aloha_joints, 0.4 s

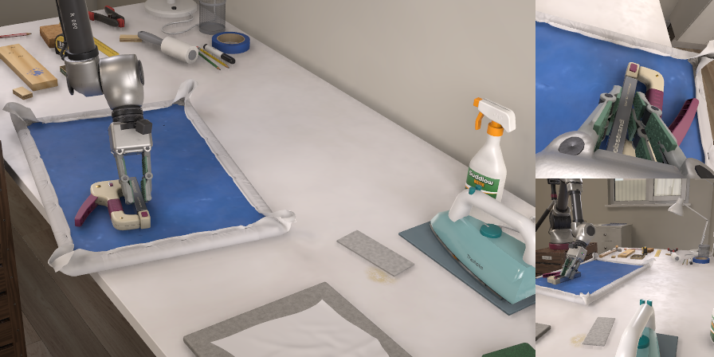R joints 42 37 134 -103 34 -14, 565 -509 48, -17 -57 -80, -96 29 0, 22. Camera -109 -1913 998, 50 70 -51, 83 -56 4
[0.728, 0.651, 2.342, -1.802, 0.589, -0.248, 0.19]

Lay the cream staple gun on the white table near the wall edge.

[0.710, 0.572, 2.351, -1.684, 0.581, -0.371, 0.00]
